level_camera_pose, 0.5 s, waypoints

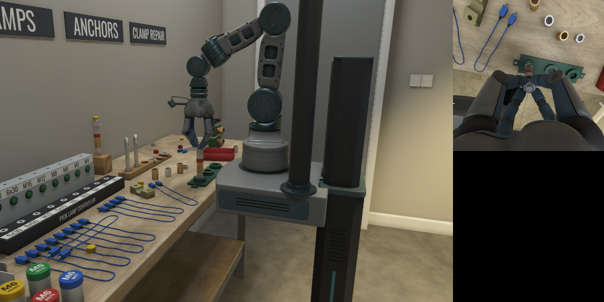R -93 300 1246, 0 100 0, 78 0 63, 20, tips 0 -17 156, 19 0 157, 0 22 157, -20 0 157. Base. Camera 452, 0 26 97, 100 -1 0
R477575562500600500578500563020t500500500i500500500m500500500r500500500 B500500500

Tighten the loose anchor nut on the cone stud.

R477575562500600500599500517025t500497500i503500500m500503500r497500500
